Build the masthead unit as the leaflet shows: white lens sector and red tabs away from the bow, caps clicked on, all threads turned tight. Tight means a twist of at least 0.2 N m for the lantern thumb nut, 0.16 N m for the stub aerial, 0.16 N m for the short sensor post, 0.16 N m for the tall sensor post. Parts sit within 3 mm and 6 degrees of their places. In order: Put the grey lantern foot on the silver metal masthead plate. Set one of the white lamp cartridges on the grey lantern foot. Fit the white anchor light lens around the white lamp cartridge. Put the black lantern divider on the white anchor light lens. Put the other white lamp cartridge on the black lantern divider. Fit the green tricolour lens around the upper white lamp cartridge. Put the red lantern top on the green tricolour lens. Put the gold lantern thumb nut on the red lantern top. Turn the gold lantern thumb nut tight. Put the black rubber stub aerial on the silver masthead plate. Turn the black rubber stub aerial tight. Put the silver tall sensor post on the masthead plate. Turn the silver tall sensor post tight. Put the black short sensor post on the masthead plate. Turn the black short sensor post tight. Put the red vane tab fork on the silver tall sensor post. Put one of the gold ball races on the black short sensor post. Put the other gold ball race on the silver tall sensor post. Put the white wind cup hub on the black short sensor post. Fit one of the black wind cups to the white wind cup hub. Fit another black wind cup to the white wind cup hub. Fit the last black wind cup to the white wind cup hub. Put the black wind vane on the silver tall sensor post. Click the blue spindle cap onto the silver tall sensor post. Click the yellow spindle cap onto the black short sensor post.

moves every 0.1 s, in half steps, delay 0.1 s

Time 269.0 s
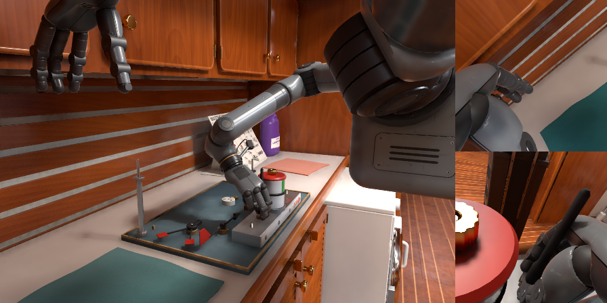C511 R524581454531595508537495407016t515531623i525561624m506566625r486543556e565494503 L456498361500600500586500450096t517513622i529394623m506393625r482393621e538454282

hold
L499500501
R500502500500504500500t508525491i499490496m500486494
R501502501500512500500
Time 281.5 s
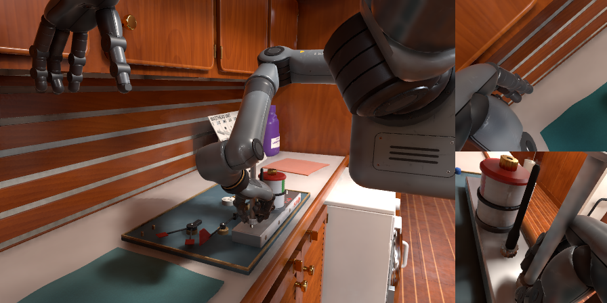C511 R516579439497595532593491536018t517528623i525563624m506563625r486543556e534487472 L455498361500600500586500450096t517513622i529394623m506393625r482393621e538454282

hold
hold
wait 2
Rt501516496i499491497m500490496
R500494500
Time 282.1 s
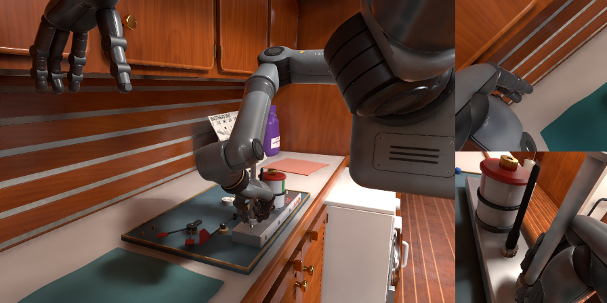C511 R516579439497595532593491536018t517528623i525563624m506563625r486543556e534487472 L455498361500600500586500450096t517513622i529394623m506393625r482393621e538454282

R501480499499500501500
R504470493499500504500
R512476478497500506500
R516488468497500506500
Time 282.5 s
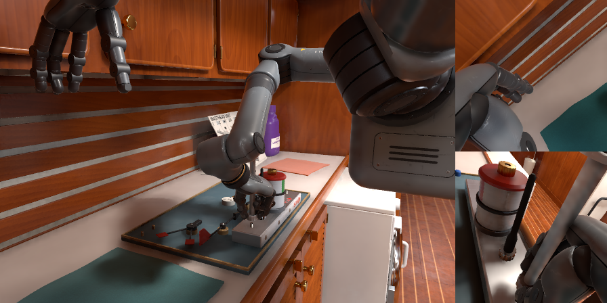C511 R517575439495595532593492537018t516527623i525562624m506562625r486543556e534484473 L455498361500600500586500450096t517513622i529394623m506393625r482393621e538454282

R511496477
hold
hold
hold
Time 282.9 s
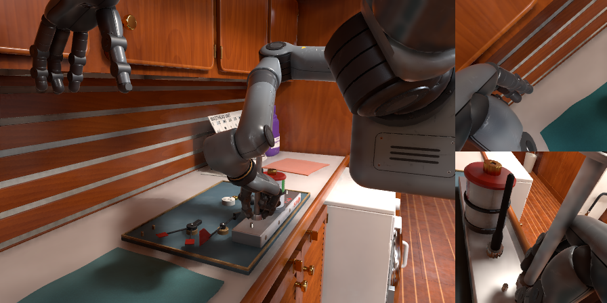C511 R519574434493595531593495537018t516528623i525562624m506562625r486543556e534484472 L455498360500600500586500450096t517513622i529394623m506393625r482393621e538454282

hold
R494504521503500497500
R487508537504500496500
R490516529504500496500t501517495i500495499m500488495
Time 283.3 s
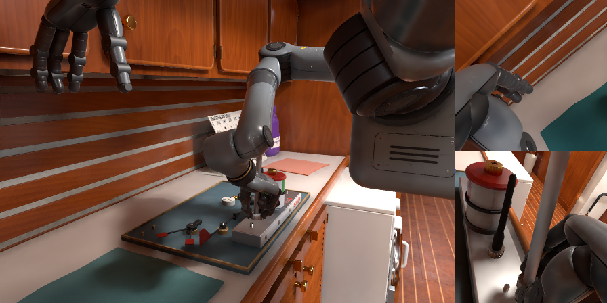C511 R518574436494595531593494537016t516528623i525559623m506563625r486543556e534484472 L455498361500600500586500450096t517513622i529394623m506393625r482393621e538454282

R495522511503500497500
R499516501
hold
hold
